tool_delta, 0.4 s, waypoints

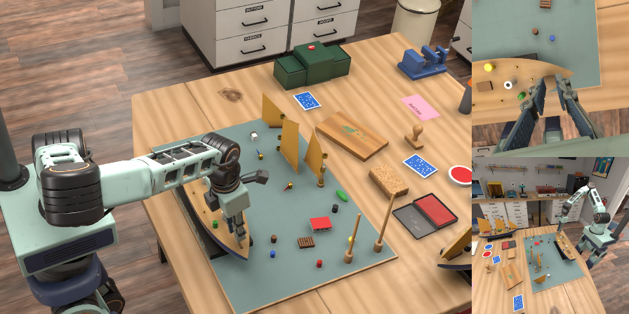R 31 1109 919, 15 98 9, 50 1 -87, 21. Base. Camera 1254, 2 69 73, 100 -3 0

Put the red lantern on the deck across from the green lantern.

R615578555497499515500
